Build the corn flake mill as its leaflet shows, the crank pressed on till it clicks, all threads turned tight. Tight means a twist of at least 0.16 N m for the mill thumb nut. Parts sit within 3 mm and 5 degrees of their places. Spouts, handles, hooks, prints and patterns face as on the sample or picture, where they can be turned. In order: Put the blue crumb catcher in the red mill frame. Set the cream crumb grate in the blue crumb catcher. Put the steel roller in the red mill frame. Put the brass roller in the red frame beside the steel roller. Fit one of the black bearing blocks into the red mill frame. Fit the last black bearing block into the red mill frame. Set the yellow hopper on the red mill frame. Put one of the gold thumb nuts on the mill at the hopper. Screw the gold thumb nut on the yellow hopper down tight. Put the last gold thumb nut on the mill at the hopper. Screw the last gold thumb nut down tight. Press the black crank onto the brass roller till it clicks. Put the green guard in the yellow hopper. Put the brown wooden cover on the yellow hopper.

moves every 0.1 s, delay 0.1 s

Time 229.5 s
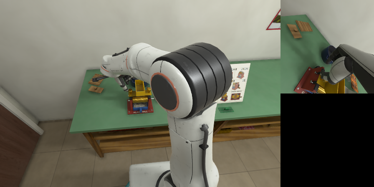C548 R483651400528596503490500599020t527540675i522601678m509562605r486557594l469555585e524539290 E495548

R496499502t489496500
R489499488t490495500
R496498475t494493501
R516499468t499493501
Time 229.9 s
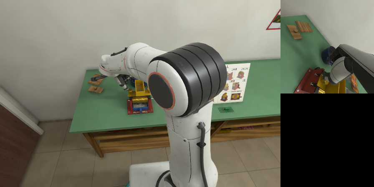C548 R480651400528596503490500599021t517539675i522601678m509562605r486557594l469555585e523539290 E495548

R531499479t504497501
R532499500t505498500
R519500514t505500500
R499500514
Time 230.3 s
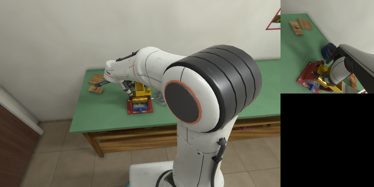C548 R489651393527596504489499599028t519532677i522601678m509562605r486557594l469555585e528536284 E495548

R490499506
R493499497
R495498495t504506500
R493499498t505507500
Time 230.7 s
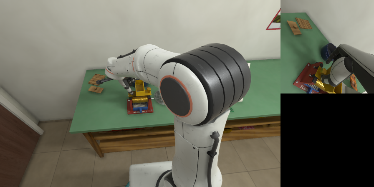C548 R488651396528596503489500599031t519529677i522601678m509562605r486557594l469555585e527537286 E495548

R492499501t505507500
R493499503
R495499504t504509499
R496499505t503511498
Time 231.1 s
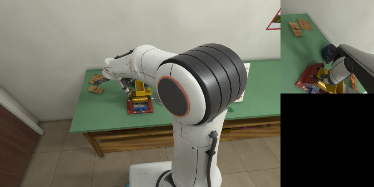C548 R485651396528596503489500599032t521527678i522601678m509562605r486557594l469555585e526538287 E495548

R497499506t503512498
R498499506t502514498
R498499507t502516497
R498499509t502518497
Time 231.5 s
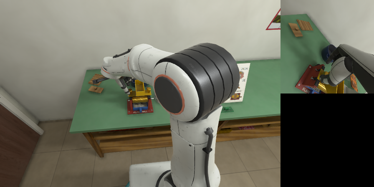C548 R484651397528596502489501599035t522525678i522601678m509562605r486557594l469555585e525538288 E495548

R499499509t501520497
R501499507t501524496
R501499508t500526496
R499499513t500528495
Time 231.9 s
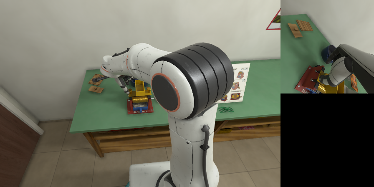C548 R483651399528596502490501599037t523522677i522601678m509562605r486557594l469555585e524539290 E495548

R496499513t499530495
R494499508502496500500t497531494
R493500494501492500500t497500500
R490498485501488501500t499485504
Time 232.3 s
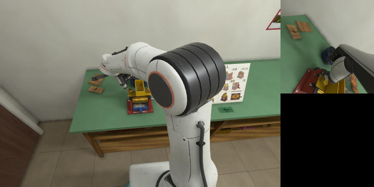C548 R481651402528596504486500599008t523552672i522601678m509562605r486557594l469555585e523539290 E495548

R493498480500485501500t499483504
R500499478500484500500t500489502
R504499482500488501500
R504499491500494501500t500498500
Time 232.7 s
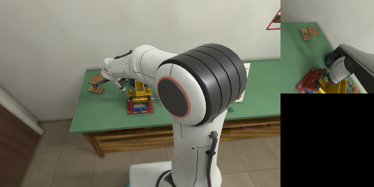C548 R478651395527596509467500595025t521535676i522601678m509562605r486557594l469555585e527537285 E495548

hold
hold
hold
R508499494500494500500
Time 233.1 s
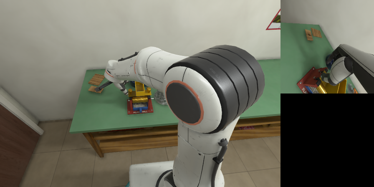C548 R479651393526596511462499593027t521533676i522601678m509562605r486557594l469555585e529536283 E495548

R515499489499487500500
R518499491499484501500
R517499497500485501500t500502500i500497500
R514499500500489500500t500503499i500496499m500500499
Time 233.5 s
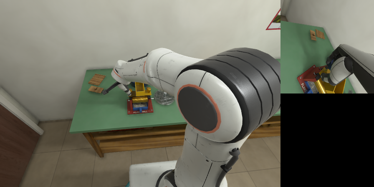C548 R483651391524596514448500585027t521533676i522601678m509562605r486557594l469555585e533535279 E495548

R509499501500493500500t500501500i500498500m499500500
R504499501t500503500i500496500
Rt501508499i501491498m500500497r500500497l501501497
R501499500t500500501i500499500m500500501r500500501l501500500
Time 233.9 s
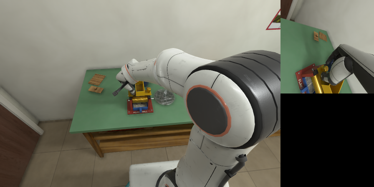C548 R487651391522596517439500579023t521535676i522598678m508562605r486557594l469555585e535534277 E495548

Rm500500501r500500501
Rt499496501i499505501
hold
Rt500504500i499498500
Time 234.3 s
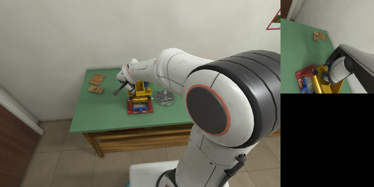C548 R487651392522596517439500579022t521536677i522597678m509561605r486557594l470555585e535534277 E495548

R501499499t500510500i500492500
R502499499t500514500i500488500
Rt500512500i501488500
R501499500500500501500t500503499i500498499
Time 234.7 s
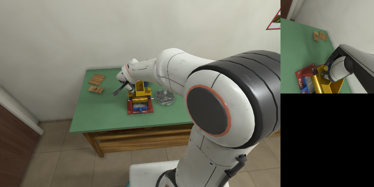C548 R487651391522596517439500579009t522544678i522588678m509561605r486557594l470556585e535534277 E495548

Rt501515494i502488495m500500497r500500497l500500498
Rt503529488i504475489m500500495r500500496l500500496
Rt504536485i506469486r500500496l501500496
Rm500500495r500500496l501501496
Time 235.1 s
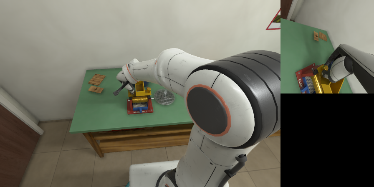C548 R487651391522596517439500579007t522546676i522586677m509562602r486557591l470556582e535534277 E495548

Rt503537485i504468486m500500496r500500496l501501496
Rt503538485m500500496r500501496
R499499498500504500500t504538485m500500496r500501496l500501497
R499499499500510500500m500500496r500501496l500501497
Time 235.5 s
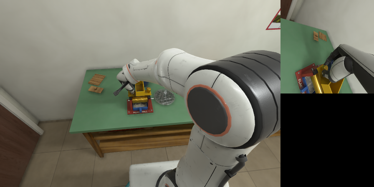C548 R488651392521596517439499580006t521546676i526585677m509562596r486557586l470557577e535534277 E495548

R499499500499513500500m500500496r499501496l500501497
R499498500499516500500t508538485m500500496r499501497l500501497
R499498500500518499500
R500498501501520499500t511538485i502469487m500502498r500502498l500501498
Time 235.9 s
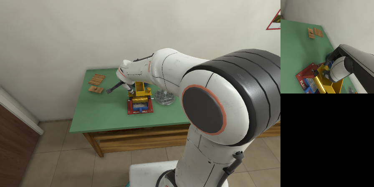C548 R487651391524596511460500592006t517546676i527585677m509562591r486558581l469558573e533535279 E495548

R500498501500520499500
R499498501500520499500m500502499r500502499
R497499500500520499500t512539484i492471486
R497499499499519499500t513540483i490472486r499501499
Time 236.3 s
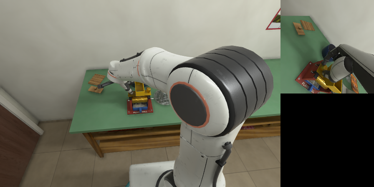C548 R488651392526596504489499599006t516546676i533582676m509564589r486560580l469559572e529536283 E495548

R499498500499519499500t517539484i495471487
R503497501499520499500t518539484i504471488
R503497501500520499500
R503497500500513499500t519540484i505472489
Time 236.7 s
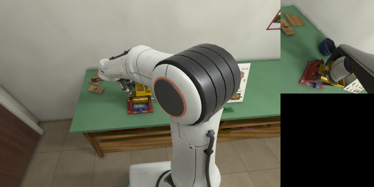C548 R487651392526596495518500598008t516545676i522585677m509564589r485561579l469559572e524538288 E495548

hold
hold
hold
Rt519540483i504471488
hold
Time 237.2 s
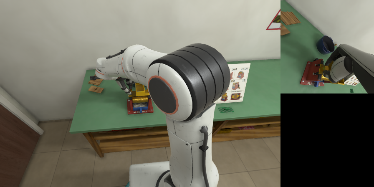C548 R487651392526596494521500598008t517546676i523585677m509564589r485561579l469559572e523539289 E495548

hold
R501499499500500500500t520541483i505472489
hold
hold
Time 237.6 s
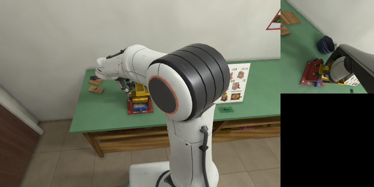C548 R487651392526596494520501598008t517546676i523585677m509564589r485561579l469559572e523539289 E495548

hold
Rt518539485i504472489
Rt510519495i501486496
Rt500499500i500500501
Ri500501500
Rt501499500i500501500
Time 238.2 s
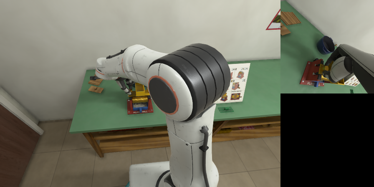C548 R487651392526596494520500598011t517543677i523587678m509564589r485561579l469559572e523539289 E495548

Rt501499499i500502499r501500500l499500500
Rt501497500i500503500
Rt503490500i499511500m500501504r501499502l500499502
Rt503492500m500498509r500497509l501497508
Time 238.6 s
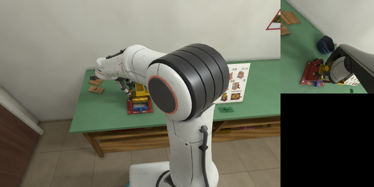C548 R487651392526596494521500598014t517541676i523590677m509564589r486561579l468559572e523539289 E495548

Rt503496500i499506500m500495509r499498507l502498505
Ri499500500m500498509l502498508
Rm500502505r500500503l501499506
Rm500502505
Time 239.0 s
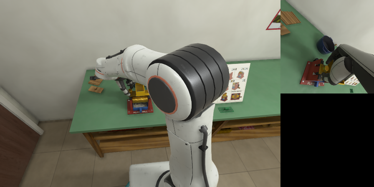C548 R487651392526596494521500598023t521535676i522598678m509561601r486558587l470556580e523539289 E495548

Rr500500503
Rr500500503l501500501
Rm500500502r500500503
hold
Rr500499502
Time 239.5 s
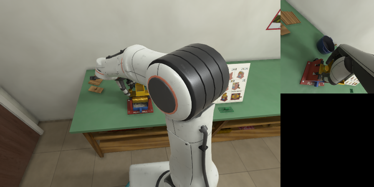C548 R487651392526596494521500598023t521535676i522597678m509562605r486557593l470555584e523539289 E495548

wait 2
R502496500500501500500
R503492500
R501486499501501500500
R497480499
